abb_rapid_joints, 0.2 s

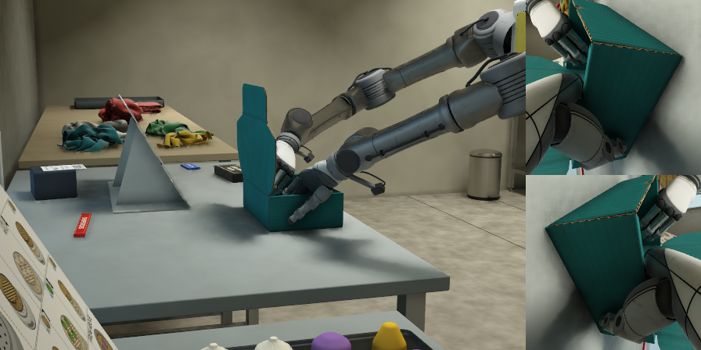R joints 43 53 -61 70 -59 25 64, 742 -252 811, 67 -2 -74, 2 100 0, 4, tips 17 41 134, 25 62 135, 7 62 135, -12 62 132. L joints 68 34 -89 66 -86 11 113, 747 5 813, 67 0 -74, 2 100 1, 4, tips 17 -42 134, 24 -61 135, 7 -62 135, -11 -62 131. Torso joints 723. Base. Camera 1225 1448 1182, -27 -95 -18, -96 27 0
T_ROB_R: MoveAbsJ [43.4,53.1,-60.7,70.0,-59.3,25.1,63.6], vmax, fine, tool0;
T_ROB_R: g_MoveTo 4.0;
T_ROB_R: Set_thumb [17.0,41.5,134.3];
T_ROB_R: Set_index [25.4,61.6,134.9];
T_ROB_R: Set_middle [6.7,61.7,135.3];
T_ROB_R: Set_ring [-11.7,61.6,131.5];
T_ROB_L: MoveAbsJ [68.4,34.4,-88.8,66.4,-86.5,10.9,113.3], vmax, fine, tool0;
T_ROB_L: g_MoveTo 3.9;
T_ROB_L: Set_thumb [17.1,-41.6,133.7];
T_ROB_L: Set_index [24.4,-61.4,134.8];
T_ROB_L: Set_middle [6.6,-61.9,135.4];
T_ROB_L: Set_ring [-11.4,-62.2,131.2];
Set_torso [723.0];
Set_base [0.0,0.0,0.0];

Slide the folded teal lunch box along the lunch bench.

T_ROB_R: MoveAbsJ [42.9,53.0,-60.3,70.2,-59.5,24.4,62.8], vmax, fine, tool0;
T_ROB_R: Set_thumb [17.0,40.5,134.3];
T_ROB_R: Set_index [25.5,62.6,134.9];
T_ROB_R: Set_middle [6.8,62.7,135.3];
T_ROB_R: Set_ring [-11.7,62.6,131.5];
T_ROB_L: MoveAbsJ [67.8,34.6,-89.2,66.6,-87.8,9.0,113.6], vmax, fine, tool0;
T_ROB_L: g_MoveTo 0.0;
T_ROB_L: Set_thumb [16.1,-66.6,122.7];
T_ROB_L: Set_index [22.9,-47.9,128.9];
T_ROB_L: Set_middle [5.6,-53.1,131.1];
T_ROB_L: Set_ring [-11.3,-58.7,130.1];
